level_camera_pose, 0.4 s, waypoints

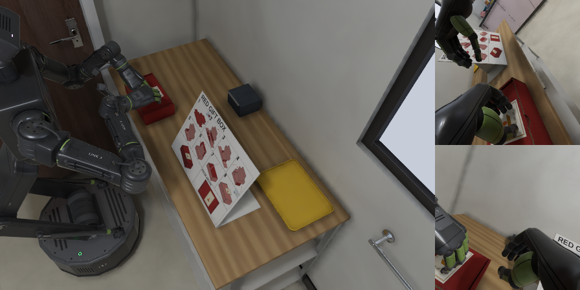R -248 1004 1004, 22 85 48, 72 -47 51, 18, tips 15 30 124, 21 63 125, 4 63 126, -13 64 121, -27 66 109. L -324 1095 1121, 20 97 16, -64 0 77, 28, tips 15 -25 125, 21 -68 125, 4 -68 125, -13 -69 121, -28 -71 109. Base. Camera 1188, 2 79 61, 100 -3 0
R438751501522585548572453551018t500500500i500500500m500500500r500500500l500500500 L419774530520597516436500577028t500500500i500500500m500500500r500500500l500500500 B500500500

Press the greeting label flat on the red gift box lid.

Rt500501500i500499500r500499500 L419777530519597516436500577029
